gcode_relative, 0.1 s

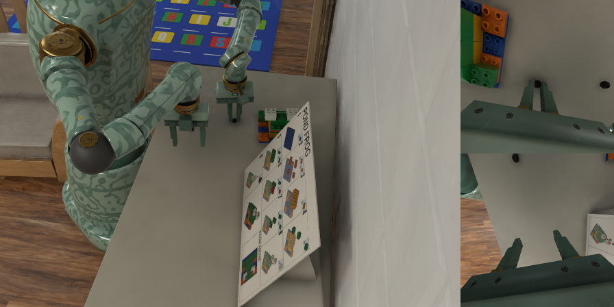R 416 -200 853, 0 0 -100, 95 30 0, 63. L 466 34 759, 0 -1 -100, -92 -38 0, 14. Base. Camera 838 -1077 1790, -23 66 -71, 94 33 0

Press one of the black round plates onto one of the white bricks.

T1 G91 G1 X0.2 Y0.4 Z0.3 A0.0 B0.0 C0.0 S33.3
T2 G91 G1 X0.0 Y0.0 Z0.0 A0.0 B0.0 C0.0 S2.6
